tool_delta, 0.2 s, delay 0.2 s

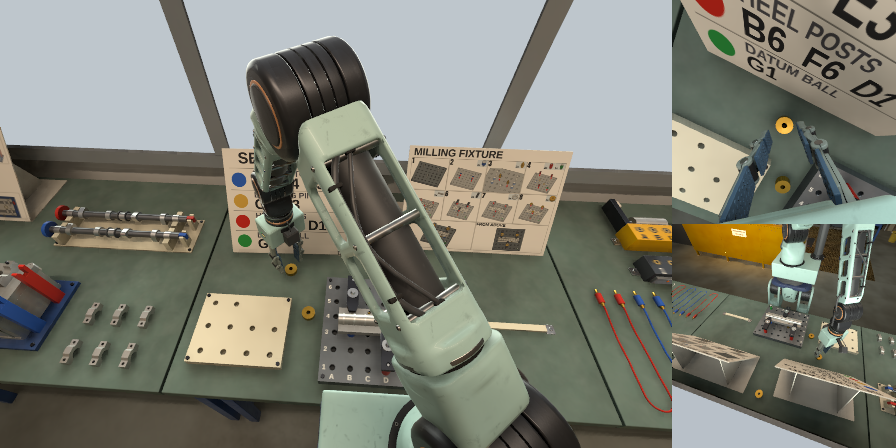R -126 720 463, 0 100 0, 76 0 64, 45. Base. Camera 786, 0 77 63, 100 0 0

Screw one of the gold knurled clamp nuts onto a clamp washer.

R500500512500501498500 B500500500
